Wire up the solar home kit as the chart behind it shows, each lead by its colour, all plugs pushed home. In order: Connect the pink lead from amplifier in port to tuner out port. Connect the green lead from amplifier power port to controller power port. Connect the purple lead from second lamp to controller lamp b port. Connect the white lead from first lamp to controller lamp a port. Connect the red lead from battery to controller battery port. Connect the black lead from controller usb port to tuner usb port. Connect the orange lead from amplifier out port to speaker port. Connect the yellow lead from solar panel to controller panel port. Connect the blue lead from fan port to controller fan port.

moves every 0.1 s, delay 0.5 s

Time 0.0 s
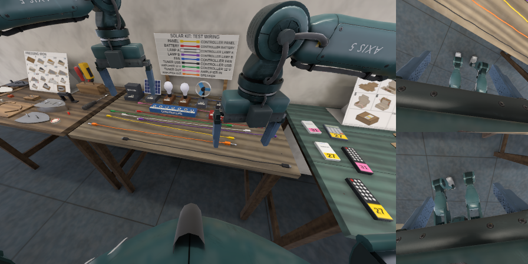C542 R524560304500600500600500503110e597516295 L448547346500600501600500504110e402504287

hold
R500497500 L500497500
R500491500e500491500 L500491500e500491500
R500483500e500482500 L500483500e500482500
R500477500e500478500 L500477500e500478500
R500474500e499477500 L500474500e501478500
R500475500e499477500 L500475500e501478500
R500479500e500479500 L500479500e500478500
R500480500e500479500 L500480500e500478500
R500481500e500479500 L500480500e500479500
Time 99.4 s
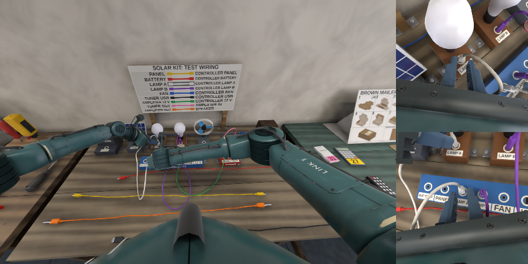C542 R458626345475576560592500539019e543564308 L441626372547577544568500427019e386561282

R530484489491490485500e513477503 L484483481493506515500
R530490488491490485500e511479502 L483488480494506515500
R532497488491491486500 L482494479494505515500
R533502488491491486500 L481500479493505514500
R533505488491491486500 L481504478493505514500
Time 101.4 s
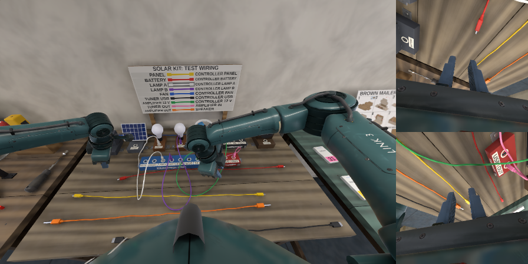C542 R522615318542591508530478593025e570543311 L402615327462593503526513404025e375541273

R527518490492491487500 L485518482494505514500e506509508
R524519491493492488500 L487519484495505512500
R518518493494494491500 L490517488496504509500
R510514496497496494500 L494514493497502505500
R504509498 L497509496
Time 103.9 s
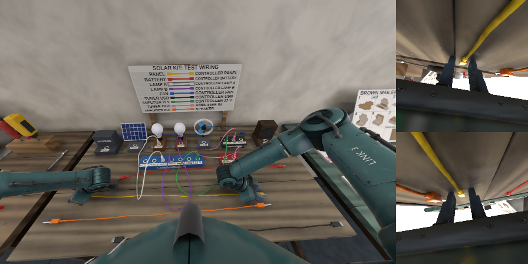C542 R565641309577564499501500600024e575553309 L371641308423564501499500400025e374554269

hold
hold
hold
hold
R501501500 L499501501
R501497499 L499497499
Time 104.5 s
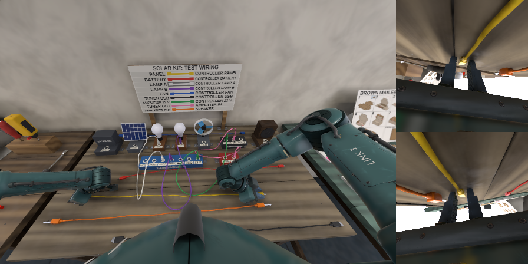C542 R565641309577564499501500600015e575553309 L371641308423564501499500400016e374554269

R502491496 L499491496
R502483489 L500483488
R503479483500500500500 L500479478
R503484474e507491499 L500484466
R503490467e503498499 L501490456
R503493463e502503499 L502494449
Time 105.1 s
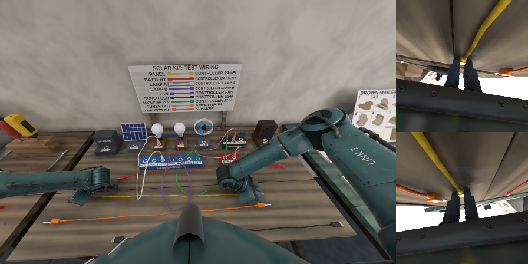C542 R565640308577564499501500600010e575553308 L371640307424564501499500400010e373553268

R503495463e501506499 L502495448
R503498467 L501498453499499500500e492500466
R502502475500499500500 L501502462499498500500e495502475
R501510491500497500500 L500509482500497501500e500507495
R499517506499496500500 L500516501500496501500
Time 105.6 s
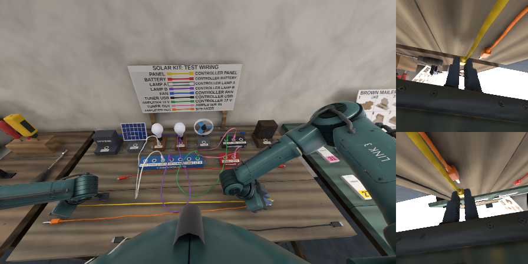C542 R566632297576565499501500600010e579548308 L371632293424565502498500400010e367549256

R498520512499497500500 L499520509499496500500
R499520510500498500500 L500520510500497500500
R500515506501498500500 L500515506
R500510502 L500510501
L500505500
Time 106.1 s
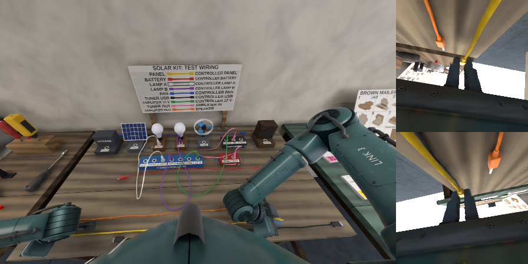C542 R566632283576565501499500600010e578552308 L372632273424565500500501400010e364550243

hold
hold
R500503500500500501510 L500503500499500499510
R500503500500500501509 L500503500499500499509
hold
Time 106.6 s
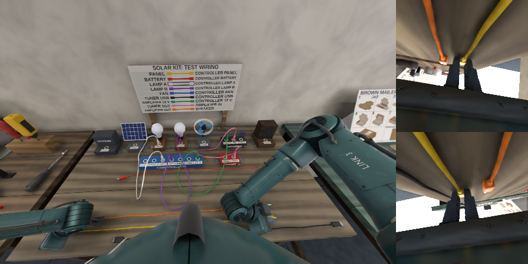C542 R566641287577564504495500600010e575557308 L372641276423564496505500400010e366554251

R500503497
hold
hold
hold
hold
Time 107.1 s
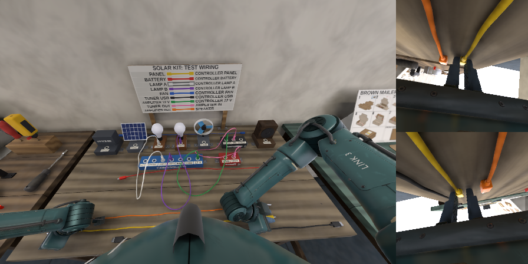C542 R566641288577564505494499600018e575557308 L372641276423564496505500400010e366555251

R498500497 L502499503
R495494496 L505493503
R490484498 L510484502
R485476500 L517475502
R486470502 L520468505501499499500
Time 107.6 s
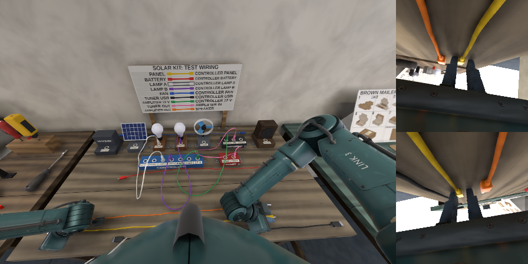C542 R566641288577564505494499600017e575557308 L372641275423564495505499400018e366555251

R492465507 L519463510501498499500
R500461513500500499506 L518458515500498498506
R507457518e517462498 L518455519500497498500
R511458521e521460494 L519459522500496497500e505485519
R514464524 L521467526500496497500e508479530
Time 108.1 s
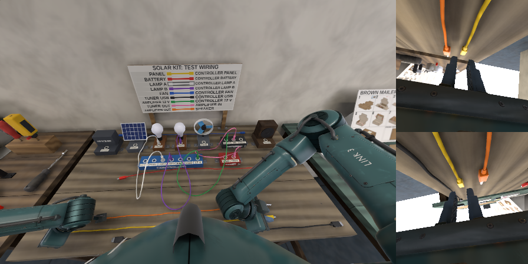C542 R561633287576565504495500600019e574554309 L378632277424565496505500400019e366553251

R516478529 L524481530500496498500e516483541
R519493536500499500500 L529497536500496498500e523487549
R521505541 L532508539500496497500e529490552
R522511543500499499500 L533512541501497497500e532493547
R523513543 L533513541501497497500e533499541
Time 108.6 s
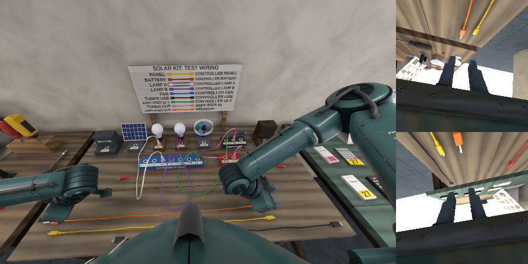C542 R563612295576565504495500600025e580537308 L388611286427568493510500401025e366547255

R523514544 L534513540501496497500e536500538
R521518542 L532516539501496497500e537501534
R520523540e501516501 L530521538501497496500e537509527
R517528535500499501500e502527501 L527527533501498496500e533516522
R514532530 L524531528501498497500
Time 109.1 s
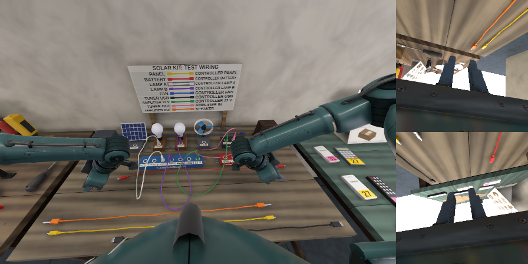C542 R574611316576564504494500600025e590530303 L405611306431572488517500401025e380540279

R511530521501499500500 L518529522501498498500
R506523512e500522499 L510522513
R502514505e502516498 L503513506
L501506502
hold
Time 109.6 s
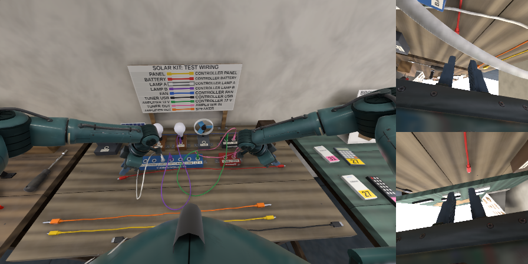C542 R585622336576564504494501600025e591537303 L421622326436576484524500403025e399544296

hold
hold
hold
hold
R507504501e506505496 L492503498500499500500
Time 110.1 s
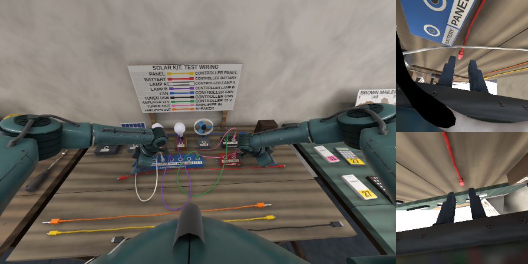C542 R588630341577564505493500600025e590546303 L426630331438576484525500403025e408551300

R516507501500501500500e512511492 L484507495
R524511501500502500500 L477511493500499500500
R526512501500502500500e512510491 L474512493500499499500
R524513501500502500500e512512490 L475512494
R520513501e508511493 L481512495500499500500
R512513501e502508497 L488512497
R505511501e499507499 L494512499
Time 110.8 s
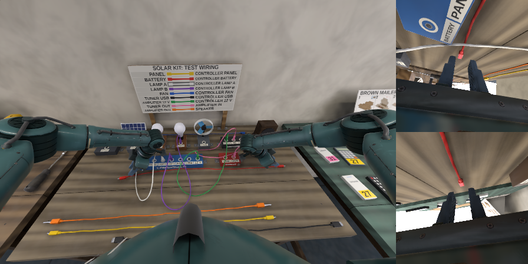C542 R592632342577564505494500600025e593549302 L421632329438576483526500403025e406551299

R502510500 L498511499
R502508500 L499508500
R501505500 L499504500
hold
hold
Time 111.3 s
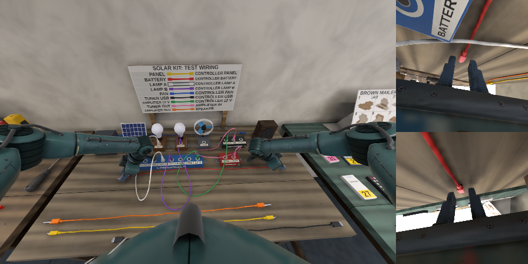C542 R602639342577564503496500600025e597554298 L411639327438577482528500404025e399553295

hold
hold
R501504500 L499503500
R501503500500500501475 L499502500500500500475
hold
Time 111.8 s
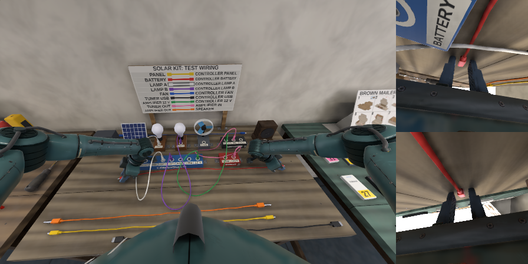C542 R603641342577564503496500600025e596556299 L411641327438577482528500404025e400555296

hold
hold
hold
hold
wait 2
R501502501 L499501500
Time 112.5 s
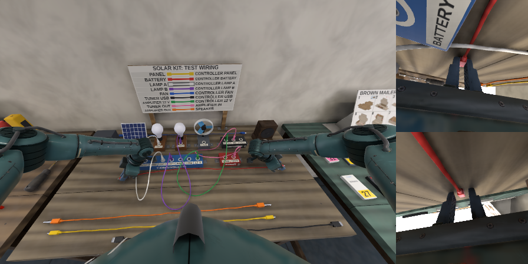C542 R603641342577564503496500600025e596556298 L411641327438577482528500404010e400555295

R501497499 L499496498
R502491495 L499490495
R503483486500502501500 L500483487
R503480477500504501500 L501480477500499500500
R503484464500506503500 L502485463500497500500e481488488
R503491453500508504500 L502491453499496500500e482492487
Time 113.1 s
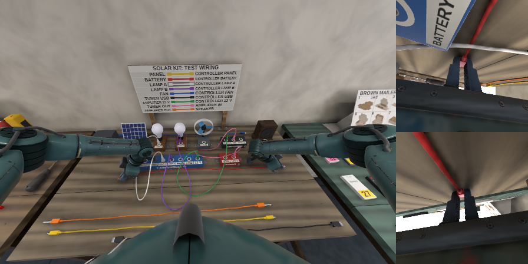C542 R603641342577564503496500600010e597556298 L411641327438577482528500404010e400555295

R504495447500509504500 L503495447499496500500
R504497444500510504500e526493473 L503496444499495500500
R504498444500510505500e524495471 L503498444500495500500
R504497443500511505500e524497467 L503498444500495500500
R504497442500511505500e522498465 L504497443499496500500
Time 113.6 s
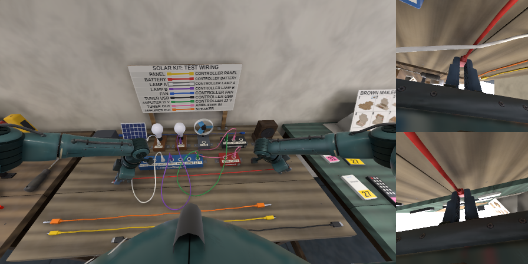C542 R604633332575566500501499600010e605550292 L411634317439577482529501404010e393550291

R504497445500510504500e521496464 L504496445499496499500
R502492454500509504500 L503492454499496499500
R499486465500508504500 L503486467500496500500
R491479486501505504500 L501479489501496499500
R480475504501502504500 L498475510503496497500
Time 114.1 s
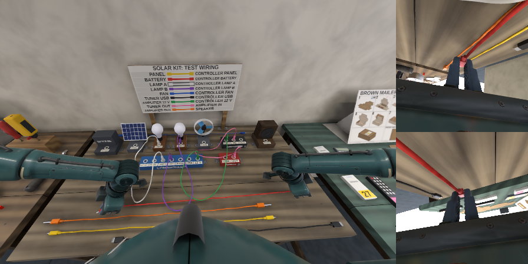C542 R605631302567573488518499598010e619548277 L412631287441577478536501407010e383550282

R466477515501500506500 L493477522507496495500
R457483518502500509500 L489483527509495494500
R452486518503500510500 L488486529510494493500
R451487518503500511500e485493531 L488486530511494493500
R451487518503500511500 L488486530511494493500e487490473
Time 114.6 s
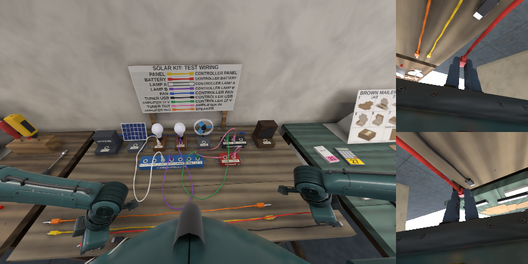C542 R604625282558579480532500595010e627545260 L414625268444579474542501409010e377550275

R452487518503500511500 L487487529510493492500e492491474
R451488518504500511500 L488487529511493492500
R455489517503500510500 L489488527510494493500
R471492511502500507500 L493492517507497496500
hold
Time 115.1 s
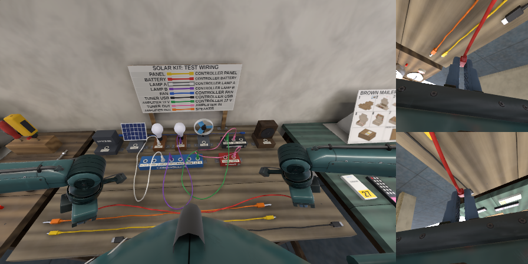C542 R581615291545588484532500595010e621542273 L409615282456588483552509415010e369541261

L500499500
L500500500
hold
hold
R500500500
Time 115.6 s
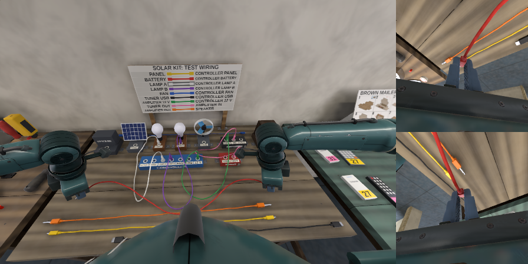C542 R558609300530595489532501595010e612540287 L403609295469595494562516423010e365539250

hold
L501501500
hold
L500500500
hold
R489497504501500502500 L497497507502498498500
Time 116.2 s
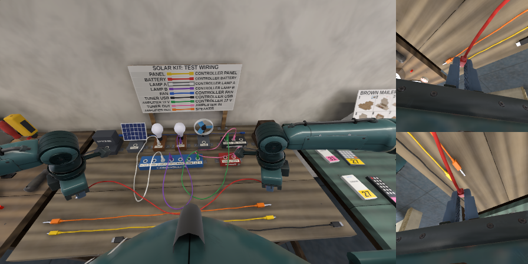C542 R558609300529595489532501595010e612540286 L403609295469595495562516423010e365539250

R469493511502500506500 L492493519506496495500
R454491517503500509500 L488492527510494493500
R449494519503500511500 L487495531511493492500
R449497519503499512500e473501521 L487498532511493493500
R450499519503499511500e473501520 L487499532511494493500
R449500519504500511500e471503519 L486500532511494492500
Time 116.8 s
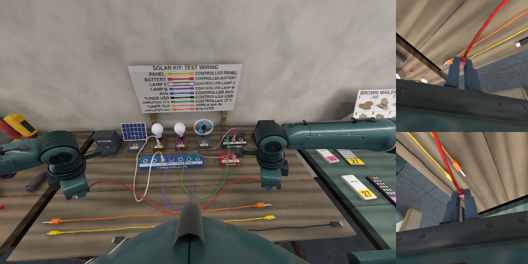C542 R556608301528595490532500595010e611540287 L403608296470595496563516424010e365539250

R448501518504500511500 L486501532511494492500
R448501519503500511500 L487501532511494493500
R448500519503500512500 L487500533511493493500
R449501519504500511500 L487501532511493492500
R449501519504500511500e471507510 L487501532511494492500
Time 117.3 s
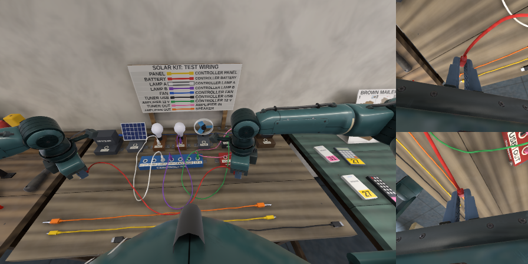C542 R531605311510599495531501595010e597540299 L396606312483598511574520436010e364539245

R449500519504500511500e469506509 L487500532511494493500
R449500520504500511500e471507507 L487500532511494493500
R449501519504500511500 L487500532511493493500
R449500519504500511500 L487500533511493492500
R450500519504500511500 L487501532511494492500e502501512
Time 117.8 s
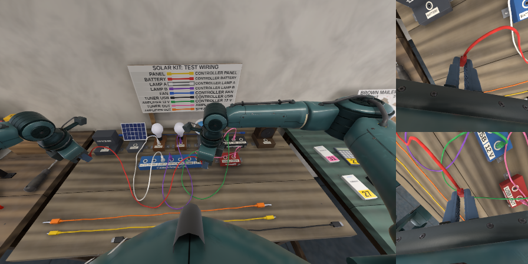C542 R503606321491600502531501595010e581544308 L389606330495596529584520450010e364540246

R450501520504500511500 L487500532511494493500e504500513
R449501520504500511500 L487500531511494493500
R449500520504500511500 L488502530510493493500
R451501519504500511500 L490507526510493492500
R453504518504500511500e465510493 L494513518511494492500
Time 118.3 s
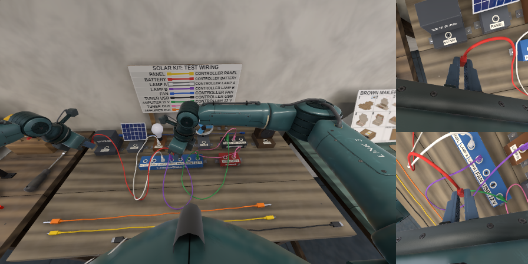C542 R475606332472596508530501595010e563549311 L382607348503588547592516464010e365541250

R461512515504500511500e472513492 L496520510511494493500
R475522511504500510500 L498525504510494494500
R487531507503500509500 L500527500507495495500
R496536503502500507500 L500527499504497497500
R500533501502500504500 L500523500502499498500
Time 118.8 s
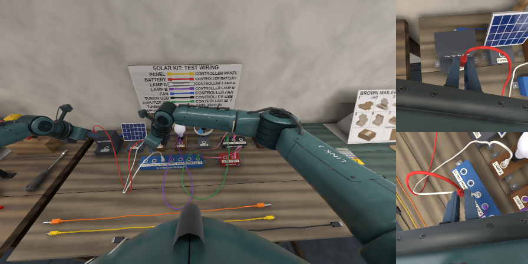C542 R448607342454588514530501595010e544555310 L376608364508577564597508478010e367543257

R501523501 L501516500
R501513500 L500509499
hold
hold
hold
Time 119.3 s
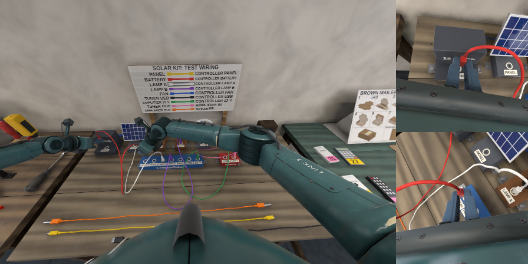C542 R435619347439578518529501596010e535565306 L374621367509565575599500487010e368550259

hold
hold
hold
L501499500
hold
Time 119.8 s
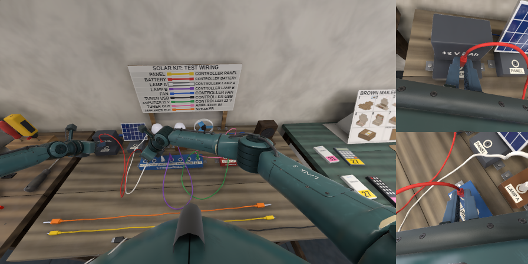C542 R435626347439577519529500596010e535569304 L374626367510564576599500487010e369553260

hold
hold
R499505501 L498504503
R498510501 L497508505
R498511501 L498510503
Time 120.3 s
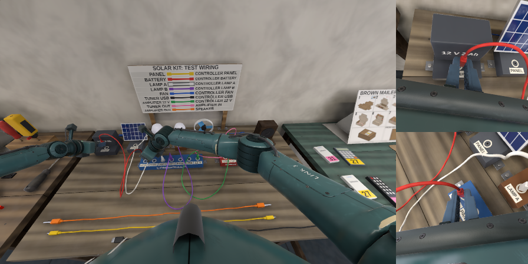C542 R435626347439577519529500596010e535569304 L375626367510565576599500487010e369553260

R499510500 L498509501
R500508500 L500507500
R500507500 L501507500
R500507500 L500507500
R499509500 L499508500
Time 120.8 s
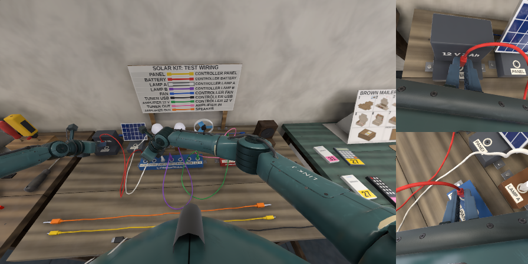C542 R435628347439577519529500596010e533570303 L374627368510565576599499487010e370555261

L499508500
hold
hold
hold
R500509500 L500509500
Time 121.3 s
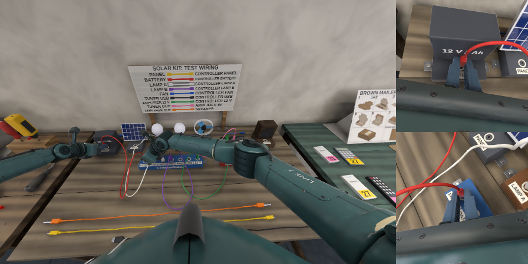C542 R435631348438576519529500596010e532572302 L374631368510564576599500487010e371558262

R500511500 L500511500
R499514500 L500514500
R499515500 L499515500
L499515500
L500511500498500500500
R500508500 L500507500
